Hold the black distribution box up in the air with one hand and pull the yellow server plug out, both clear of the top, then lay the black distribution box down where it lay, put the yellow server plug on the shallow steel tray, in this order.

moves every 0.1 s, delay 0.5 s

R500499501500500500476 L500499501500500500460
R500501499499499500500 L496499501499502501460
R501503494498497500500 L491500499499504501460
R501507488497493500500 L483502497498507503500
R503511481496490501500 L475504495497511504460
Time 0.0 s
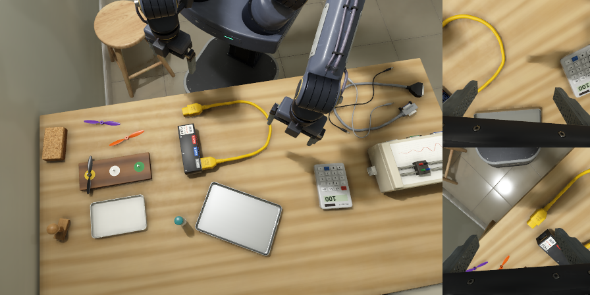C574 R465684369500600500586500450110e449602443 L545688317500600500586500450110e567604389

R504514476495487501500 L469505495496514505466
R505515473495486501500 L466505494495515506500
R505515471494485501500 L465505494495516507500
R505516470494485501500 L464505494495517507500
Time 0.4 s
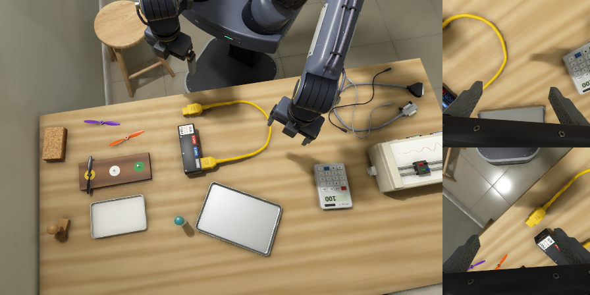C574 R465685367500600498588499453100e450602442 L543689317499600500584501446088e566604388

R505516470494485501500 L465504494495516507500
R505516471494485500500 L465504494495516506500
R505516471493485500500 L466504494495515506500
R506517471493485501500 L464505494495516507500
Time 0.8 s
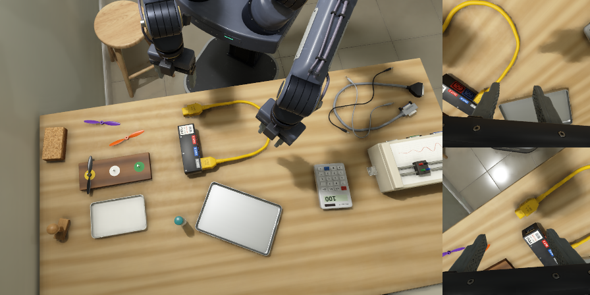C574 R467692355499600491596498473086e451608433 L528692314488599495569504428047e564606385

R506519471494486501500 L466505494495516507500
R506523470494486501500 L465506494495516506500
R505525473495490500500 L467507495495514506500
R503527479497494500500 L469508496495513506500
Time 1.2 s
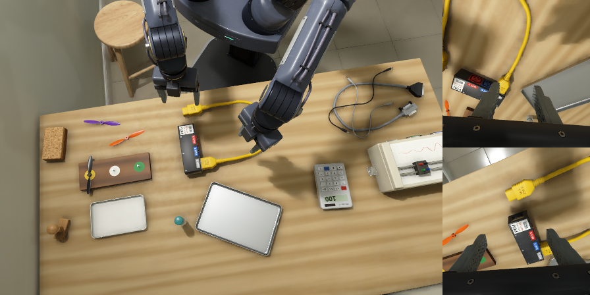C574 R469699341501598482600498496086e451615424 L512694311477597492549504413047e562609380

R503523486498497500500 L478511497497510504500
R502517492 L488513500498506502500
R501509496 L496510501
R500504500500500500500
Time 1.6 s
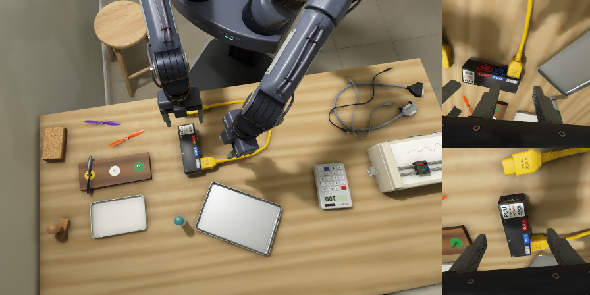C574 R471709328504597476599500515086e451625415 L498697308466594492528502404047e559614374

hold
hold
hold
hold
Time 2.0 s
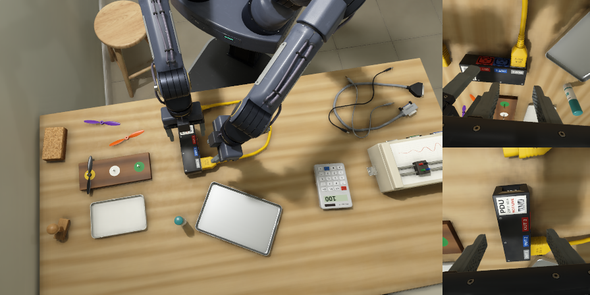C574 R472717324505597474598500518086e452631410 L492702307462592493518500402047e558617370

R500498502 L499498502
hold
R499498502
L500499502
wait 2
R500504499 L500500501
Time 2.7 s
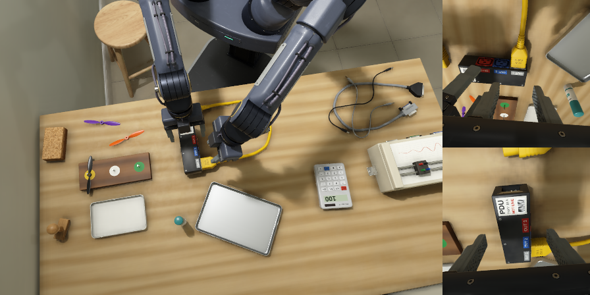C574 R472717324505597475598500518086e452632410 L491702307462592493518500402047e558617370

R501511496 L500501500
R501521493500501500500 L499503499
R501530491 L499504499500501500500
R501532492 L499505499
R501525495499500500460 L499504498
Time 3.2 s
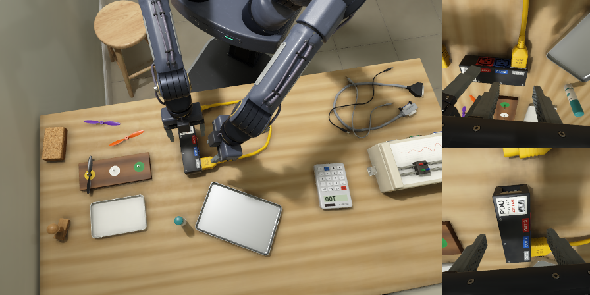C574 R472718323505597475598500518086e452632410 L492702308462592493518500402047e558617370

R500516498499500500460 L499503499
R500509499499500500460 L499502500
R500503501500500500460 L500501501
R500500502500500500460 L500500501
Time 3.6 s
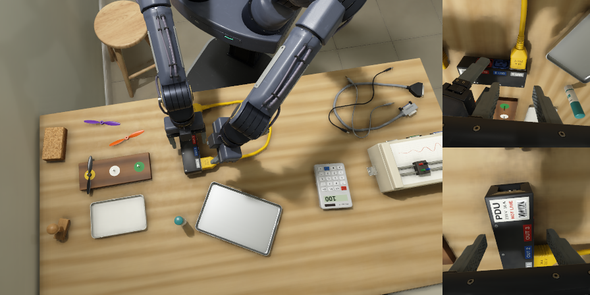C574 R473729319505597475599500517086e454641405 L491704307462592493517500401047e558619368

R500499502500500500460
R500499501500500500490
R500499501500500500490
R500499501500500500490
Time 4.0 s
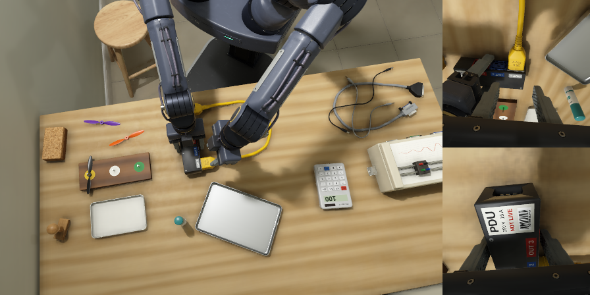C574 R473734318504597474599500517056e455644403 L491706306462592493517500402047e557620368

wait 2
R500491502
R500480502
R500466501
R500458501
R500463501
R500474501
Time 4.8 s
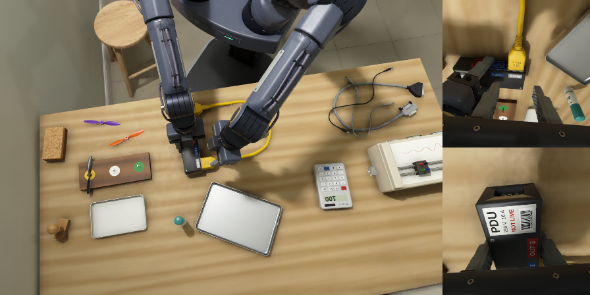C574 R473734319504597475599500517056e455644403 L491706306462592493517500402047e557620367

R499487501
hold
hold
hold
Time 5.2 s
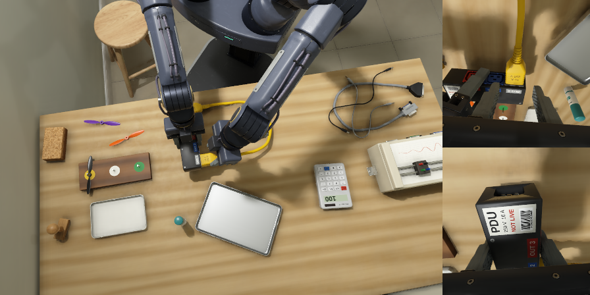C574 R473720319504597475599500517056e455637407 L491706306462592493517500402047e557620368

L497505502
L494513501501500499500
L492519501
L491519500500500500460
L494514500500500500460
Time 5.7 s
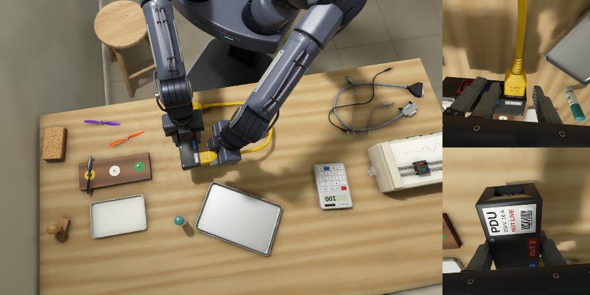C574 R473717319504597475599500517056e455636407 L491706306462592493517500402047e557620367

L497507501500500500460
L498502501499500500460
L499501501499500500490
L500500501500500500490
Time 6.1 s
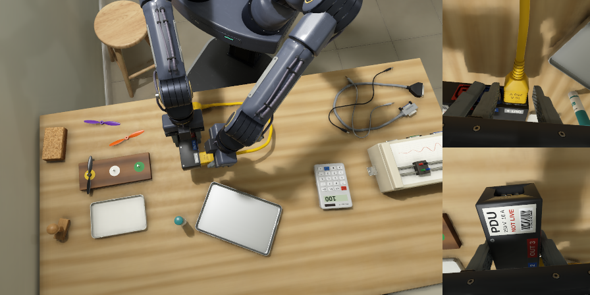C574 R473717319504597475599500517056e455636407 L488713306462592494517501401047e554623364

L500500501500500500490
hold
hold
hold
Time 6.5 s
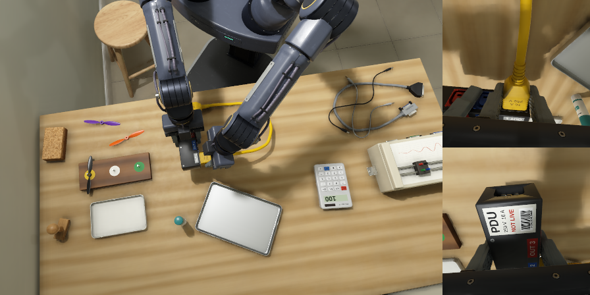C574 R473717319504597475599501517056e455636407 L487715306462592494517501401035e554624363

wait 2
L507499503500500499500
L513499505500500498500
R499497501499500499500 L517499506500501498500
R495497500 L517500506500501497500
L513500507501494497500
L510501507501489497500
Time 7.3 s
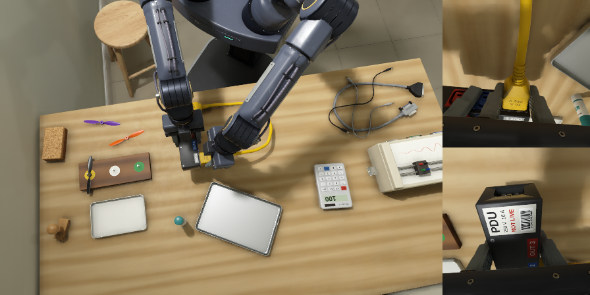C574 R473717319504597475599501517056e455636407 L487715306462592495517501401035e554624364

L509500505501497498500
L510500502501508498500
L510501503501502497500
L509501506501492497500
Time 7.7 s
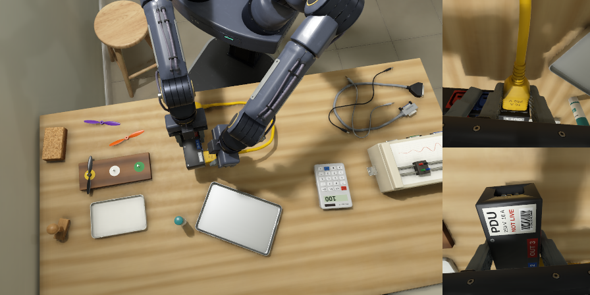C574 R476717319507597475598499521056e455636407 L491715307463592493519500402035e556622366

R487497499 L509500505501498497500
L510500502501508497500
L510501503501502497500
L509501505501491498500
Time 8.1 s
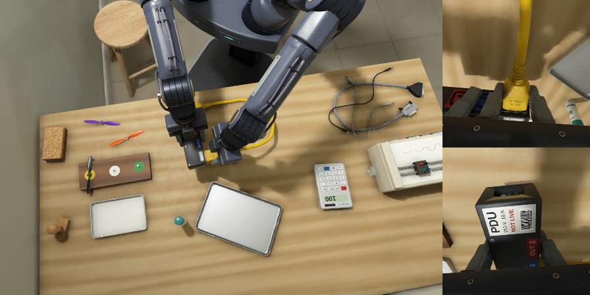C574 R476717319507597475598498522056e455636407 L492715307462592493520501402035e557622366

L507500504500498498500
L502498501500508499500
L502498501500502499500
L500498504500491500500
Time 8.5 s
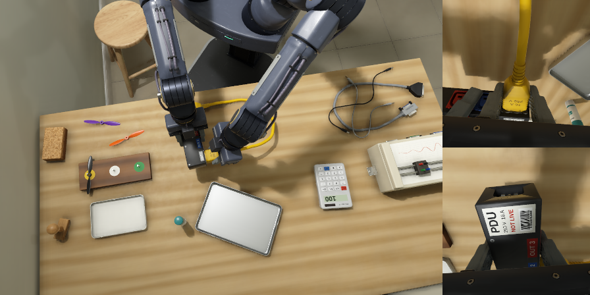C574 R476717319507597475598498522056e454636407 L493715307463593493520501402035e557621366

L500498504500493500500
L502498501500502500500
L502499500500505500500
hold
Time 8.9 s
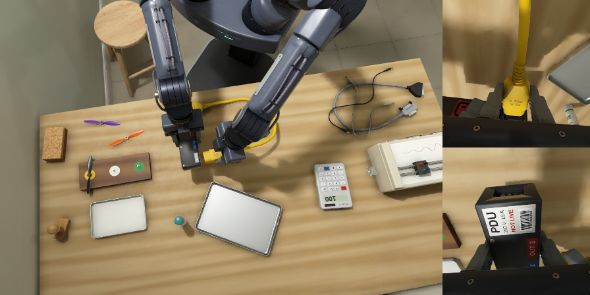C574 R473717319505597474599500517056e454636407 L495715308465593493521501402035e557621367

hold
hold
hold
R500505501 L503499501500501499500
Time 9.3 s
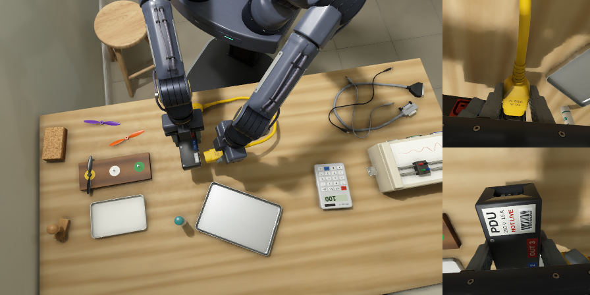C574 R473717319505597474599500517056e454636407 L496715308465593491525501403035e558620367

R500514501 L505499500500502499500
R499525502 L508499499500502500500
R499530501 L508498500500503500500
R499529502 L507498500
R499523501499500500519 L505498500500502499500
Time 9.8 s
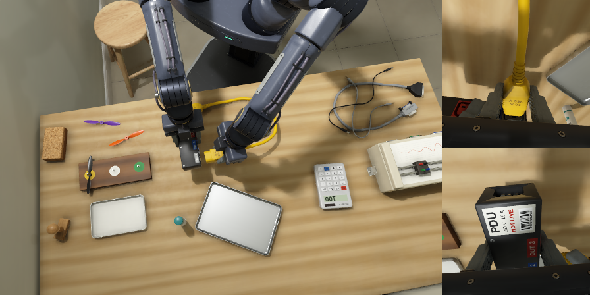C574 R473717319505597474599500517056e454636407 L496715308465593492524500403035e558620367

R499514502 L503499501
R500506502
hold
hold
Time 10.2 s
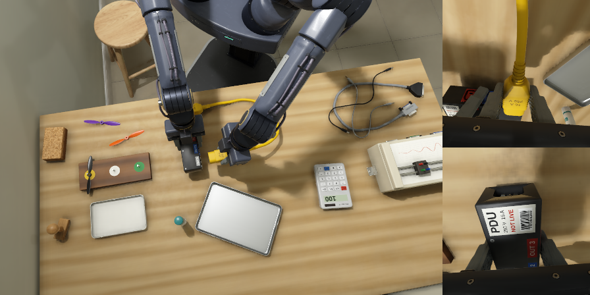C574 R473730318505597474599500517056e455642404 L499715307465593493521500402035e560620367

L500499501
hold
hold
hold
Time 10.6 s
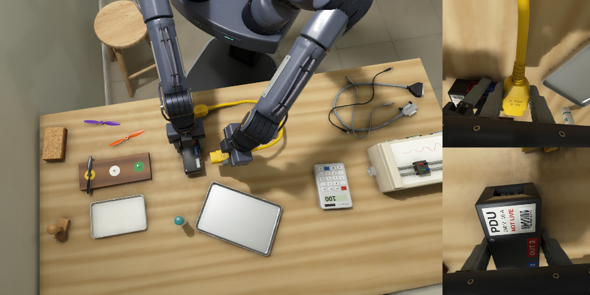C574 R473734319505596474599500517075e454644403 L500715307465594493520500402035e560621367

R499493503 L502498494
R499484506 L504498484500500501500
R498474510 L507499472
R498467514 L509499463500499501500
R496462518 L511498457
R495461522 L511498455499499501500
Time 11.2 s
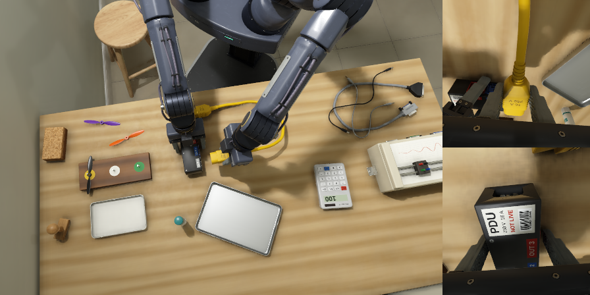C574 R473734319505596474599500517075e454643404 L500715307465594493520500402035e560621367

R495463525 L511500454
R496468524 L511504456499499501500
R496476519 L509511462499499501500
R497484513 L508520469
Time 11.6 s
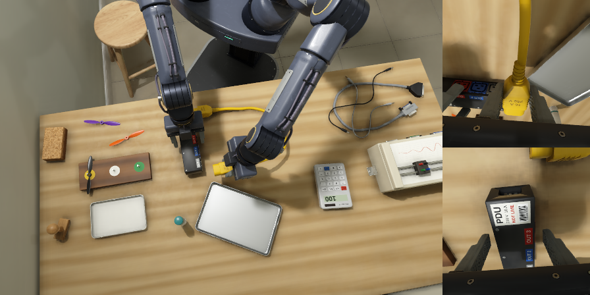C574 R472723323505596473599500517075e452632410 L503715293464593494520501402035e559630360

R499493507 L504526482498499500500
L502529493499499500500
L501526498
R499499502 L500522501500500500519
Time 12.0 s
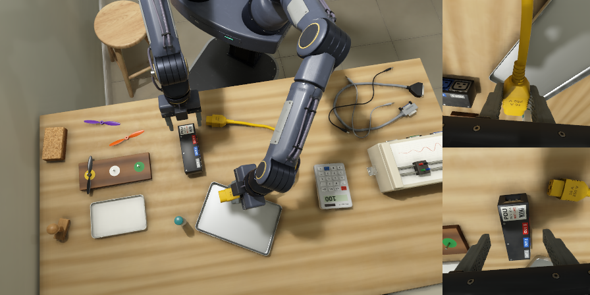C574 R471708332505596473599500517075e449620419 L508717274462592493521501402035e553649350

L500514501
L500507502
L500503502
hold
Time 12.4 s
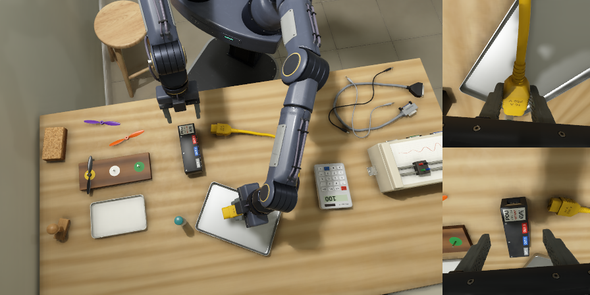C574 R470706334505596474599500517075e449619421 L509727267462592492522500402035e550660347

hold
hold
hold
hold
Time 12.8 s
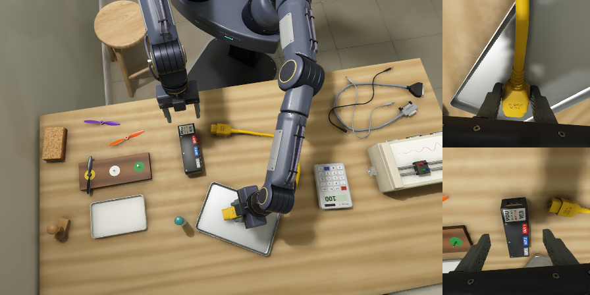C574 R470706335505596474599500517075e449619421 L509734267462592492522501402053e549664347

hold
L499499503
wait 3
L500491502
L500481502
L500467501
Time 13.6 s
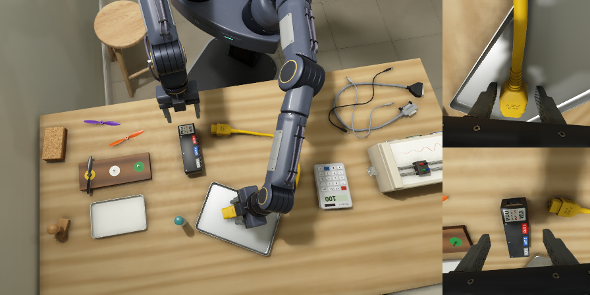C574 R470706335505596474599500517075e449619421 L509734267462592492522500402054e549664347

L500458502
L499453502
L499455503
L500466502
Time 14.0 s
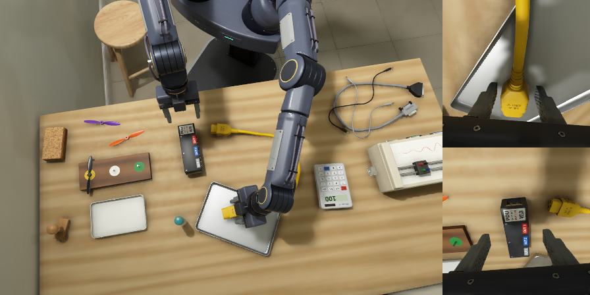C574 R470706335505596474599500517075e449619421 L509732267462592492522500402054e550662347

L500478502
L500489502
hold
hold
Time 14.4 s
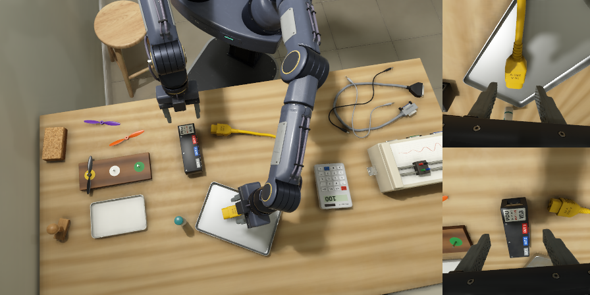C574 R470706335505596474599500517075e449619421 L509714267462592492522500402054e548655349

L499499503
hold
hold
L500499502
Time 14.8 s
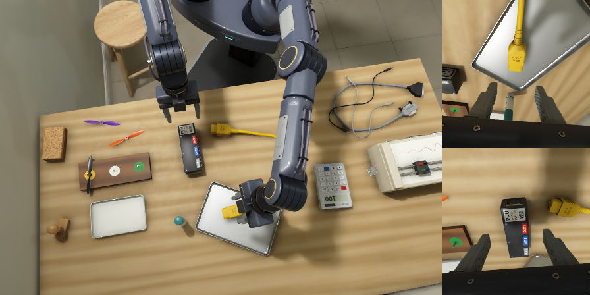C574 R470706335505596474599500517075e449619421 L509706267462592492522500402054e547654349

hold
hold
hold
hold
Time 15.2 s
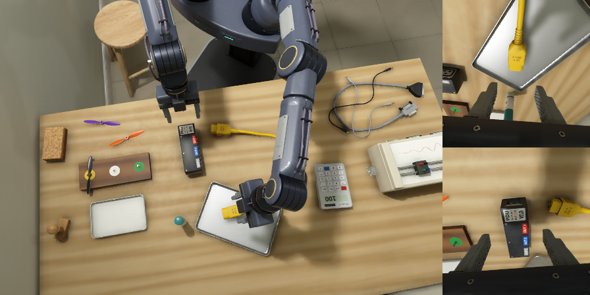C574 R470706335505596474599500517075e449619421 L509707267462592492522501402054e547654349

hold
hold
hold
hold
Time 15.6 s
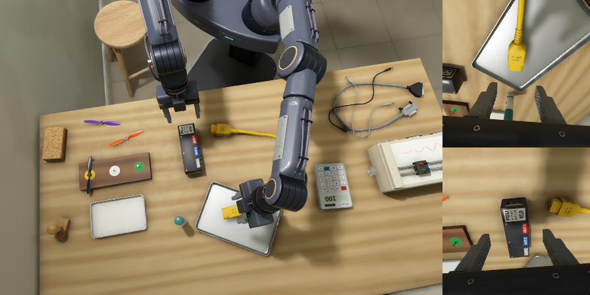C574 R470706335505596474599500517075e449619421 L509707267462592492522500402054e547654349

hold
hold
hold
hold
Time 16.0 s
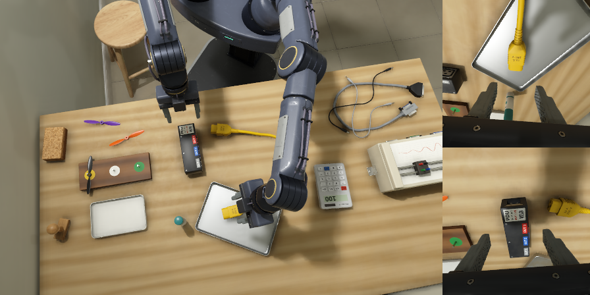C574 R470706335505596474599500517075e449619421 L509707267462592492522500402054e547654349

done
